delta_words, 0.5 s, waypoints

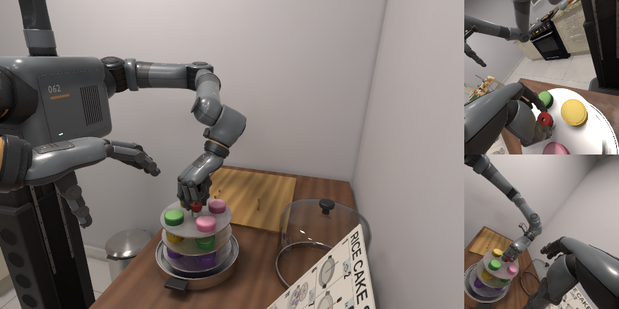R -184 212 392, 35 86 36, 60 -50 62, 96, tips 17 -13 122, 29 106 123, 6 107 125, -18 107 121. L -87 368 617, 4 100 0, 75 -3 66, 12, tips 17 -25 124, 25 -65 125, 6 -44 65, -13 -42 57. Base. Camera 544, 0 35 94, 100 -1 0

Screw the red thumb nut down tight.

R right 1 down 1 near 1 tipaway 0 L left 3 near 2 tipaway 2 cw 55 tipleft 1 close 12t502484496i499516495m500499499r500499499
